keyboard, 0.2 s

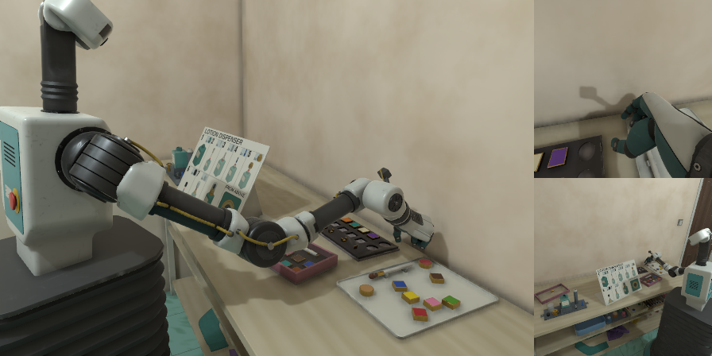R 388 474 960, 5 85 53, 100 -1 -8, 25, tips 15 19 125, 15 75 125, 7 43 74, -10 42 65, -22 40 58. Base. Camera 534, 0 30 95, 100 -1 0

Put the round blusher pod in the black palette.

> d16 f3 s25 i1 e7 ring 0 -1 1
